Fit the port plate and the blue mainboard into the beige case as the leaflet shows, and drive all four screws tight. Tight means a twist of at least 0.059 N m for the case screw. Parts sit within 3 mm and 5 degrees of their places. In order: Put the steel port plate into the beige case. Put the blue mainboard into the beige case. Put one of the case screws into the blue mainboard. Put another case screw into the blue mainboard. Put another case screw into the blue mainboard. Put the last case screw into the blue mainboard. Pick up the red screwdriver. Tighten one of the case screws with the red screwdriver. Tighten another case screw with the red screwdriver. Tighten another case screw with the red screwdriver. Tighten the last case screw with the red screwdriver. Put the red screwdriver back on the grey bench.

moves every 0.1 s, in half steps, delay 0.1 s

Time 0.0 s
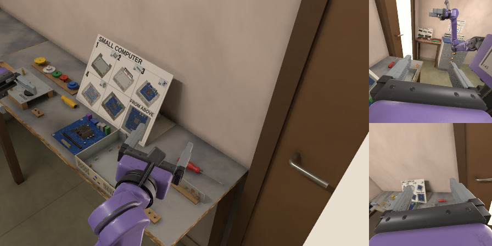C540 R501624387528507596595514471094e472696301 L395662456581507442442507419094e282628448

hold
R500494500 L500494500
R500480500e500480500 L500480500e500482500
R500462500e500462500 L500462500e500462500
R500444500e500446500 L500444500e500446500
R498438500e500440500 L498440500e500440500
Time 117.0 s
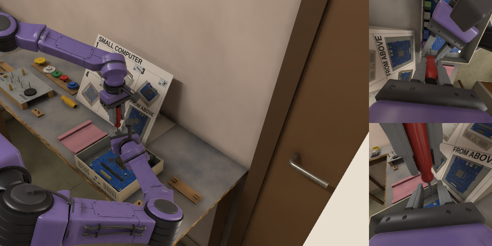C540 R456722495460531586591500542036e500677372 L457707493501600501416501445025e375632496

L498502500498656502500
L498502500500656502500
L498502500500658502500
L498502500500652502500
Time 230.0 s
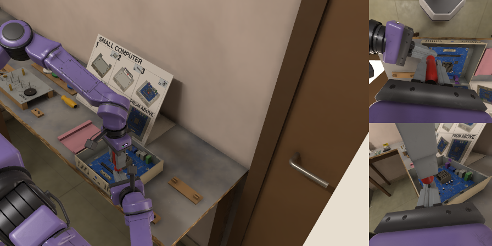C540 R463722445460531586591500542004e493676319 L465708442501600499437501577024e393628480

L496500502502540502500
L496500502502572502500
L496500502502572502500
L496500502502548504500
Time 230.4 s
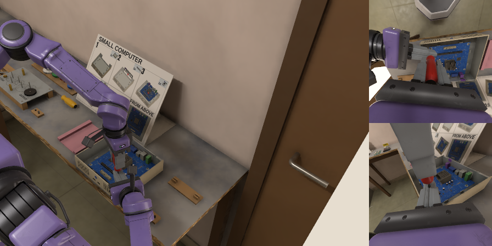C540 R463722445460531586591500542005e493676319 L465708442502600499459501591024e393628480

hold
hold
hold
hold
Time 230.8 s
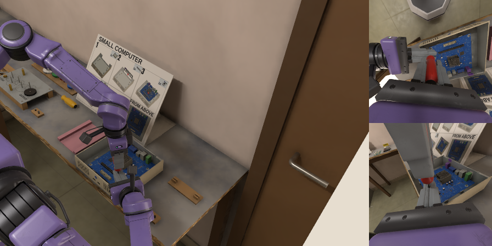C540 R463722445460531586591500542004e493676319 L465708442502600499467501595024e393628480

L496500502502500504514
hold
L498500502
hold
L500500500500492500500
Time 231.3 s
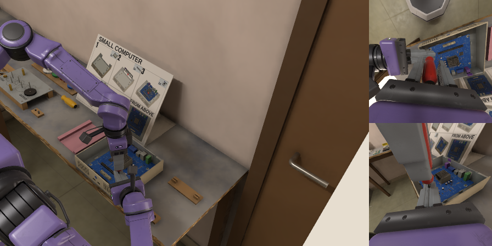C540 R464722445460531586591500542004e493676319 L465708442500600500467500595038e393628480

L500500500500454500500
L500498500500408500500
L500498500500372500500e500494496
L500498500500356500500
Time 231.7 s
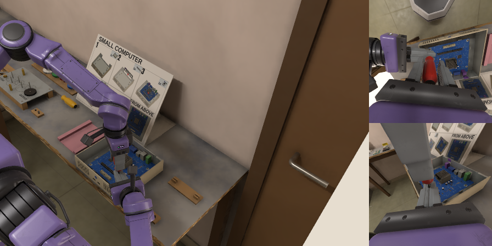C540 R464722445460531586591500542004e493676319 L465708442500600500444500583038e393628480

L500500500500370500500
L500500500500394500500
L498500500500432500500
hold
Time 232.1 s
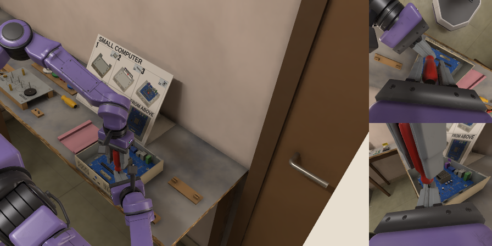C540 R464722445460531586591500542004e493676319 L465708443500600500406500535038e393628479

L498500500500486500500
hold
hold
L500500500500500500474
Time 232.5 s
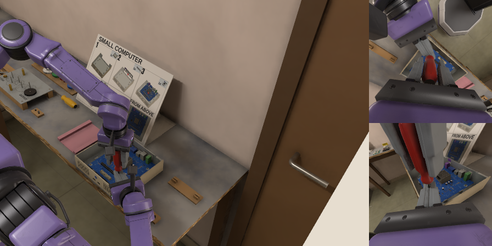C540 R464722445460531586591500542004e493676319 L465708442500600500402500519038e393628480

hold
hold
L498500500
L498500500500506502500
L498500500500538502500
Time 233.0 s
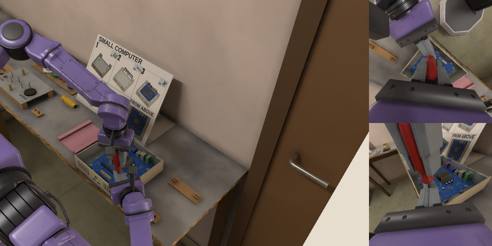C540 R463722445460531586591500542004e493676319 L465708443501600500402501519024e393628480

L498502500500570502500
L498502500500570502500
hold
hold
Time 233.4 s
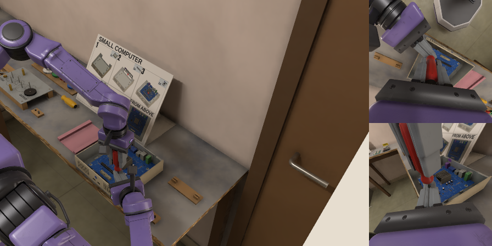C540 R463722445460531586591500542005e493676319 L465708443501600500412501547024e393628480

hold
hold
hold
L496500500500540502500
